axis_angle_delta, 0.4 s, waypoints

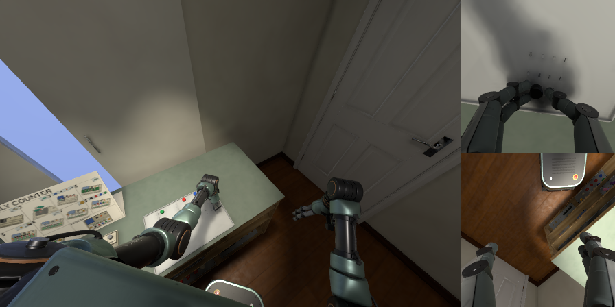R 452 -260 1014, 0 0 -100, 0 100 0, 126, tips 0 -75 146, 12 74 147, -12 74 147. L 512 212 801, 0 0 -100, 63 78 0, 21, tips 0 19 146, 12 -19 147, -12 -19 147. Base. Head 14 46. Camera 133 19 1664, 67 16 -72, 23 -97 0

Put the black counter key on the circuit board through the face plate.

right position: 0.0 0.0 0.0
left position: 0.0 0.0 -0.1; gripper: 0.0; thumb: 0.0 -0.4 0.0; index: 0.0 0.8 0.0; middle: 0.0 0.3 0.0
base: 0.0 0.0 0.0
